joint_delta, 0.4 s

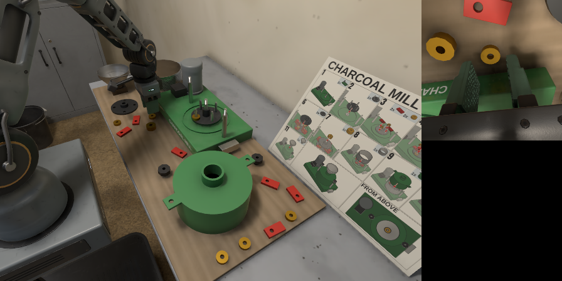R joints -38 32 108 0 39 37, 408 268 59, 0 0 -100, -2 100 0, 34. Torso joints 474. Base. Camera 243 -420 521, 37 64 -67, 87 -50 1

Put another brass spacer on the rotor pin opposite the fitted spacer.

R500529503501469499500 B500500500
